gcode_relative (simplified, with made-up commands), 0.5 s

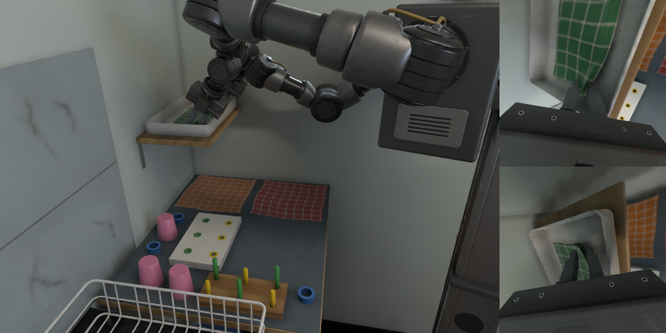R 744 -109 1181, 57 3 -82, -79 -25 -56, 18. L 679 99 1179, 57 3 -82, -79 -25 -56, 18. Base. Camera -3 888 1531, 48 -76 -44, -86 -52 -3

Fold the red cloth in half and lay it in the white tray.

T1 G91 G1 X-13.3 Y-4.2 Z34.1 A1.5 B-1.2 C0.9 S17.7
T2 G91 G1 X-13.2 Y-4.5 Z33.9 A1.2 B-1.4 C1.0 S18.2
